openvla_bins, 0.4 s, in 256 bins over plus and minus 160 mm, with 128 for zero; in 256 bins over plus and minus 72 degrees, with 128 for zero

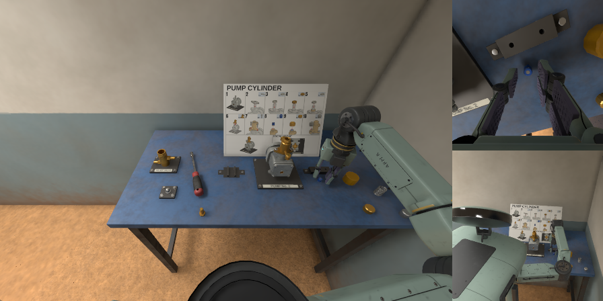R 359 92 623, 0 73 69, 92 27 -29, 30. Base. Camera 531, 0 -73 -69

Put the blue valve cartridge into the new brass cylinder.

128 132 133 127 128 128 64 128 128 128
